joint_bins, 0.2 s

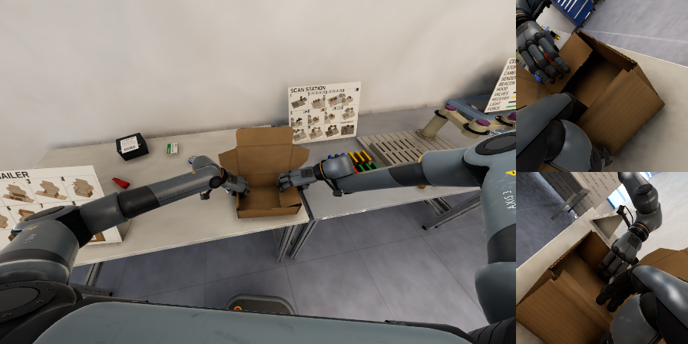R joints 82 54 -128 87 25 35 29, 550 -103 65, 17 27 -95, -12 96 25, 57, tips 17 10 123, 27 83 125, 6 85 124, -16 84 121. L joints 34 53 -57 105 71 -48 -41, 527 121 30, 17 8 -98, -10 99 7, 4, tips 17 -42 122, 25 -63 123, 6 -62 120, -14 -62 119. Torso joints 714. Base. Head 4 50. Camera 126 6 665, 65 4 -76, 6 -100 0

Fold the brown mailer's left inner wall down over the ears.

118 129 134 110 137 173 131 153 128 128 128 128 129 128 128 128 128 128 128 128 128 128 128 128 128 128 128 0 128 128 128 128 128 128 128 128 128 128 128 128 128 128 128 128 128 128
